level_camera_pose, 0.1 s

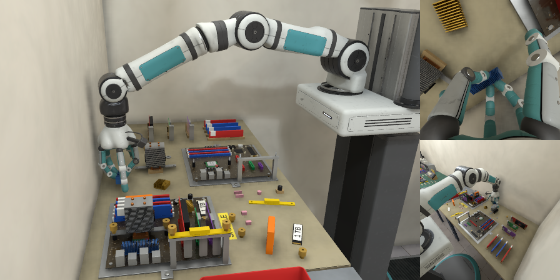R -255 493 952, 0 100 0, -100 0 -5, 17, tips 0 -15 146, 93 -31 143, 9 14 146, -9 14 146, -96 -31 142. Base. Camera 1332, 0 38 93, 100 -1 0
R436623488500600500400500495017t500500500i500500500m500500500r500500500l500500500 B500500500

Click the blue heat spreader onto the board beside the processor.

R438613488500600500400500495002t500509495i497501502m496492496r504493496l497499498
